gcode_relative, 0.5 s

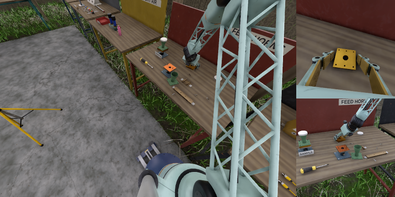R 1036 221 30, 67 -16 -73, -23 -97 0, 103. Camera 43 242 710, 49 25 -84, 45 -89 0

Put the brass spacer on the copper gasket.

G91 G1 X-0.4 Y-0.7 Z-1.0 A0.0 B0.0 C0.0 S75.8
